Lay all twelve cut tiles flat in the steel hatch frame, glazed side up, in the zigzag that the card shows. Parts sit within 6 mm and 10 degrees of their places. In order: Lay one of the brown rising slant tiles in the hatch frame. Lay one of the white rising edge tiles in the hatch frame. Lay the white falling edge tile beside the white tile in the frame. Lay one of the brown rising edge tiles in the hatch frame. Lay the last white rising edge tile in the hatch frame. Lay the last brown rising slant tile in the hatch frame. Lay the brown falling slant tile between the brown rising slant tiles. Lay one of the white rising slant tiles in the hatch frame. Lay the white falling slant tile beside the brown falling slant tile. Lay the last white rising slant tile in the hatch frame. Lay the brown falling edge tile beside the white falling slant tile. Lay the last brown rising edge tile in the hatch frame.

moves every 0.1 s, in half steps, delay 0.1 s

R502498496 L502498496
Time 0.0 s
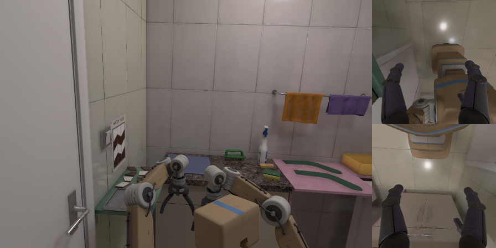C513 R534657455500600500400500506126t500426646i500574647e587619431 L499658482500600500600500494126t500575646i500426647e464615442

R502496496 L502496496
R502492496e498496504 L502490496e503496504
R502484496e499488502 L502482496e503488504
R502476496e497482501 L502476496e503482504
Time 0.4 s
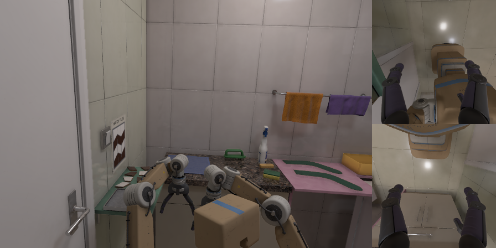C513 R534656454500600500400500506126t500426646i500574647e587617431 L499656482500600500600500494126t500575646i500426647e464614442

R502470496e497478501 L502470496e503478504
R502466496502500501500e498472499 L504464497e504472502
R504460497e497468501 L504458497e504466502
R504452497e497464501 L503450495503500499500e501460498
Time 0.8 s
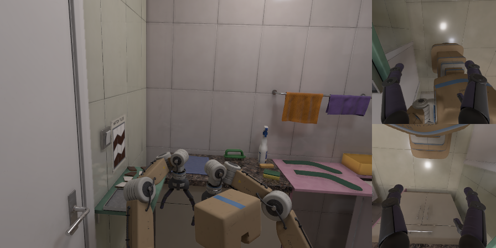C513 R534650454500600500400500506126t500426646i500574647e587613430 L499650482500600500600500494126t500575646i500426647e464609441

R501448498e496464500 L501440489504500500500e499456493
R501450498e496464500 L500436487504500500500e499454488
R502452496e496462498 L500438487504500500500e499454488
R504452497e497460496 L502440488504500500500e499454488
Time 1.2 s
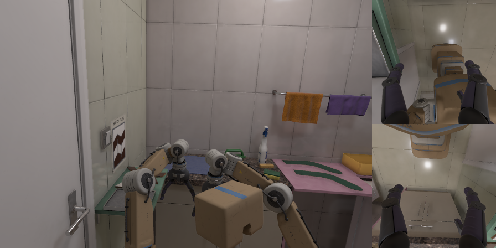C513 R534638454500600500400500506126t500426646i500574647e586602429 L499636480500600503600500494126t500575646i500426647e463597438

R504454497e497460496 L502444488504500500500e500456491
R504456497e497460496 L502446488e500456491
R502460496e497460496 L501450489503500499500e501458494
R502456496e497458494 L503448490503500499500e501456494
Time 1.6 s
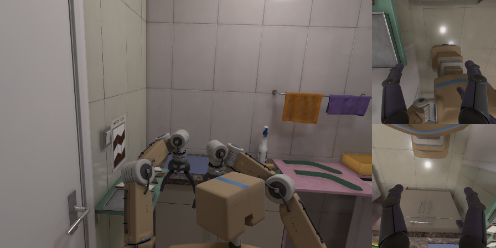C513 R534630454500600500400500506126t500426646i500574647e586595428 L499626478500600505600500494126t500575646i500426647e463590436

R502452492503500499500e497458494 L501446489504500500500e501456494
R501448489504500500500e498458492 L502444488e500456491
R501448489e498458492 L502446488503500499500e499458493
R503452490503500499500e498458495 L503450490503500499500e500458496
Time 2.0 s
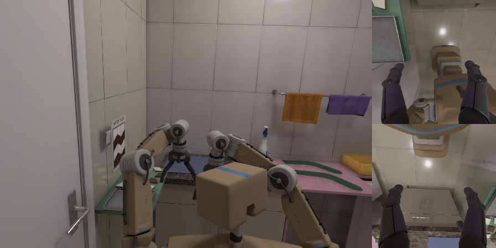C513 R533618453500600502400500506126t500426646i500574647e586583425 L499613476501600508600499494126t500575646i500426647e463577432

R502450492503500499500e498458495 L502450492e501456494
R502450492504500500500e499456493 L500448491502500501500e501454494
R503452490e499456493 L501448489504500500500e501456494
R503454490e500458496 L503452490e500458496
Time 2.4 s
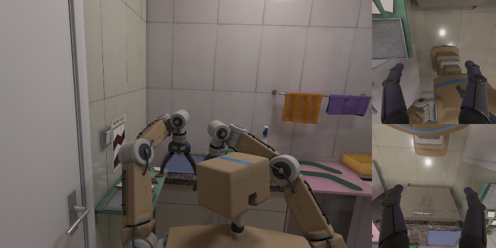C513 R533610452500600504400500506126t500426646i500574647e586576423 L499604475501600509600500494126t500575646i500426647e463570431

R502448492502500501500e497458496 L503446490e500458496
R502450492e497460496 L502448492502500501500e500458496
R502454492503500499500e497460496 L502452492e500460496
R502454492e498458495 L502452492503500499500e499458497
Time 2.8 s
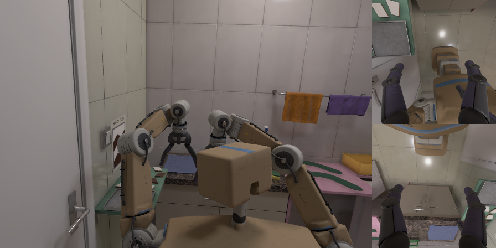C513 R533600451500600505400500506126t500426646i500574647e586566422 L499594474501599511600500494126t500575646i500426647e463560429

R502454492e500458496 L502452492503500499500e499458497
R504454493502500501500e499460497 L502454492e501458498
R504452493e499460497 L502452492502500501500e501458498
R504452493502500501500e499458497 L502452492e501458498
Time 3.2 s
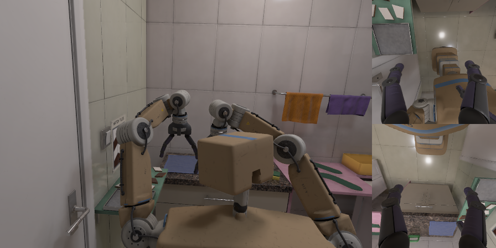C513 R533589449500600507400500506126t500426646i500574647e586554420 L498583473501599512600499494126t500575646i500426647e463549427

R502452492503500499500e496460498 L502450492e501458498
R501454494e496458498 L501452494502500501500e501458498
R501454494502500501500e499458497 L501452494e501458498
R503454495e500460500 L503454495e501460498
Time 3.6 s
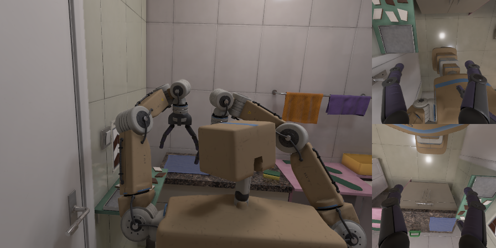C513 R533579449501600508400500506126t500426646i500574647e586545419 L498573472501599513600500494126t500575646i500426647e463539426

R503454495502500501500e498460499 L504452493503500499500e500460500
R503456495e498460499 L503454495e500460500
R504454493e498460499 L501454494e500460500
R503458495e498460499 L503456495e502460501
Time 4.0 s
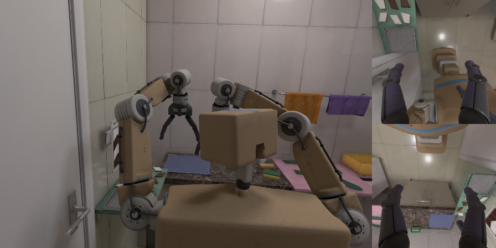C513 R533571448500600509400500506126t500426646i500574647e586538418 L498565471501599514600499494126t500575646i500426647e463533425

R503454495e497460501 L503452495e502458501
R503454495503500499500e497460501 L503454495e502460501
R503456495e498460499 L503456495e500460500
R503458495e500460500 L503458495502500501500e501460503
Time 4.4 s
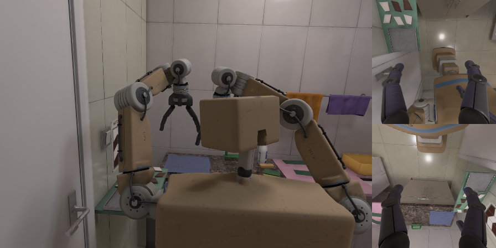C513 R533562448501600509400500506126t500426646i500574647e586529417 L498556471501599514600499494126t500575646i500426647e463523424

R503458495e500458500 L503456495e501458503
R503464495e500458500 L503462495e501460503
R502468496e500462500 L502468496e501462503
R504474497e500472500 L502474496e501472503
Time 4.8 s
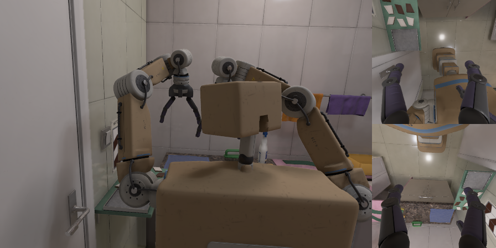C513 R533553447501600510400500506126t500426646i500574647e586518416 L498547470501599515600500494126t500575646i500426647e463512424

R504482497e501484503 L502482496e501484503
L502488496
R502494496
hold
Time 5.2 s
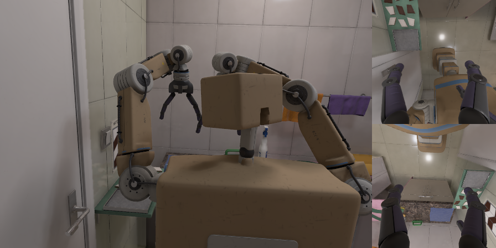C513 R533551448501600510400500506126t500426646i500574647e586515416 L498545470501599515600500494126t500575646i500426647e463510424

hold
hold
R505494496 L504494497
R505482496e501486503 L504482497e501486503
R504466497e499468502 L503466495e501468503
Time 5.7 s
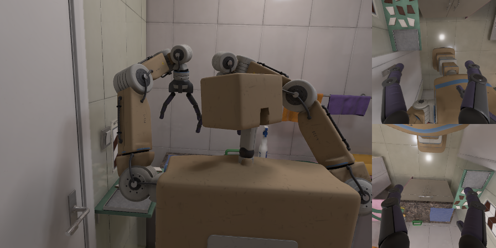C513 R533551447501600510400500506126t500426646i500574647e586516416 L498544470501599515600500494126t500575646i500426647e463510424

R502450496e498458504 L503450495e499458502
R503444495e496462507 L502444496e498458504
R502446496e497462505 L504446497e500458504
R503452499e498460504 L504452497e501460503
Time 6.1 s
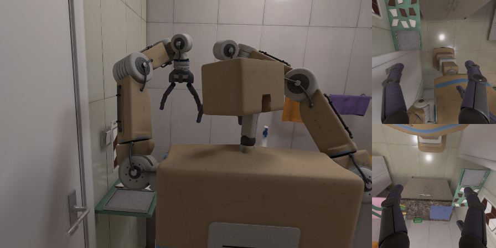C513 R533540447501600510400500506126t500426646i500574647e586508417 L498534470501599515600500494126t500575646i500426647e463502424

R504456497e498462504 L504456497e501460503
R505460496e500462504 L504458497e501460503
R502468496e502458501 L502466496e500460504
R502482496e500470500 L502480496e500472504
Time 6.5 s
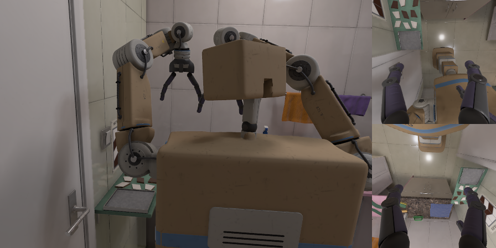C513 R533531447501600510400500506126t500426646i500574647e586496416 L498524470501599515600500494126t500575646i500426647e463491424

hold
hold
hold
hold
